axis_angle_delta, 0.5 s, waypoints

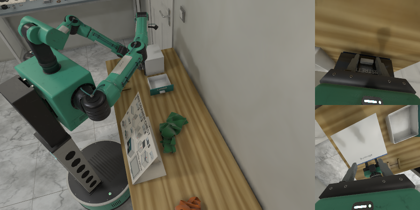R 751 89 235, -1 0 -100, -74 -68 1, 66. L 705 129 37, 45 -31 -84, 58 82 1, 50. Base. Camera -185 -849 1148, 47 42 -78, 64 -77 -4

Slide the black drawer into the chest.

right position: -4.9 -8.8 -0.5; rotation: 0.35 0.18 -0.92 23.7
left position: 1.1 -0.9 0.0
base: 0.0 0.0 0.0
